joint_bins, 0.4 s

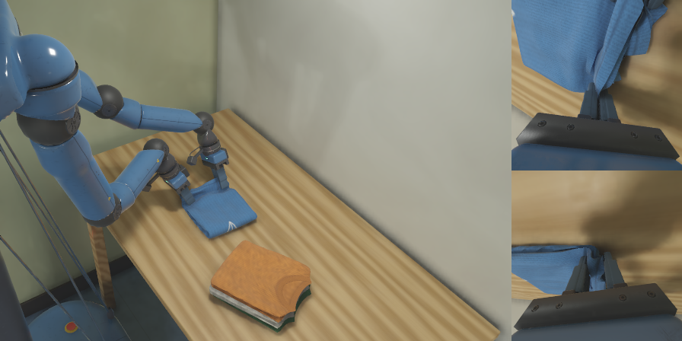R joints -36 12 76 -21 -77 37, 507 -1 821, 36 -17 -92, 0 98 -18, 28. L joints -15 41 31 24 -62 6, 639 -13 830, 10 -40 -91, 1 91 -40, 8. Torso joints 754. Base. Camera -148 -1122 2016, 50 59 -64, 80 -60 6

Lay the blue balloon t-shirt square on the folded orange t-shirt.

125 131 122 116 121 129 49 128 128 128 128 128 128 12 128 128 128 128
